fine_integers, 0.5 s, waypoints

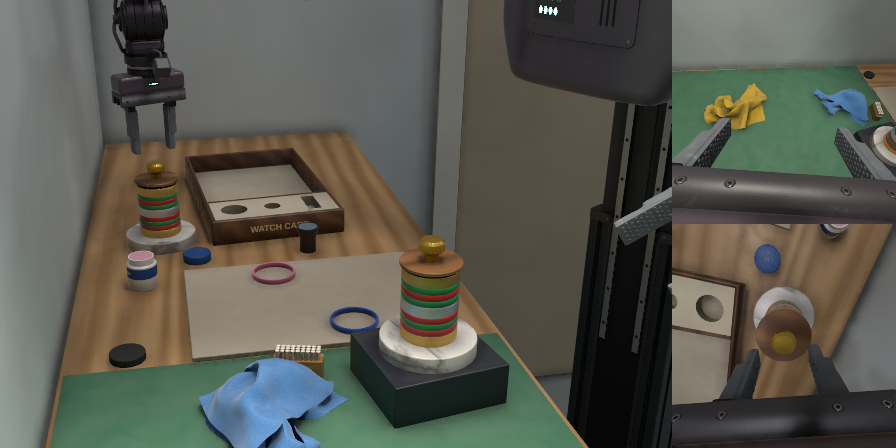R 404 -635 179, 0 0 -100, 100 -9 0, 51. L 458 331 323, 67 -51 -54, -61 -79 -1, 110. Base. Camera 1018 642 587, -57 -73 -37, -79 62 0
40390,-63485,17897,-23172,-21182,-40,5053,45827,33075,32328,23852,-8202,13112,11000,0,0,0

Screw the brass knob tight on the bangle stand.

38416,-60993,19888,-21781,-24035,513,5053,45776,33090,32346,23839,-8186,13112,11000,-8,-8,2
